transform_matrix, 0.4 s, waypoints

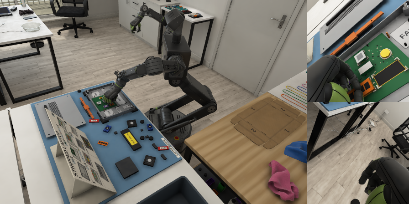R 304 -478 206, 0 0 -100, 76 64 0, 17, tips 17 24 107, 17 70 108, 7 43 74, -10 40 66, -21 39 59. L 478 313 25, 1 0 -100, -88 -47 -1, 0, tips 17 -37 107, 19 -51 108, 6 -43 74, -10 -40 66, -21 -39 60. Base. Camera 333 1417 954, -10 -76 -64, -99 7 7
right matrix: -0.644 0.765 0.001 0.304 0.765 0.644 0.003 -0.478 0.002 0.003 -1.000 0.206; gripper: 0.017; thumb: 0.017 0.024 0.107; index: 0.017 0.070 0.108; middle: 0.007 0.043 0.074; ring: -0.010 0.040 0.066; little: -0.021 0.039 0.059
left matrix: 0.470 -0.883 0.006 0.478 -0.883 -0.470 0.001 0.313 0.002 -0.005 -1.000 0.025; gripper: 0.000; thumb: 0.017 -0.037 0.107; index: 0.019 -0.051 0.108; middle: 0.006 -0.043 0.074; ring: -0.010 -0.040 0.066; little: -0.021 -0.039 0.060
base: 0.000 0.000 0.000

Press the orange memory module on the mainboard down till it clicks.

right matrix: -0.644 0.765 0.003 0.303 0.765 0.644 0.003 -0.478 0.001 0.004 -1.000 0.206; gripper: 0.018; index: 0.018 0.069 0.108; ring: -0.010 0.040 0.065
left matrix: 0.470 -0.883 0.006 0.476 -0.883 -0.470 0.001 0.312 0.002 -0.005 -1.000 0.016; thumb: 0.018 -0.042 0.105; index: 0.019 -0.049 0.106; middle: 0.006 -0.043 0.075; ring: -0.010 -0.041 0.065
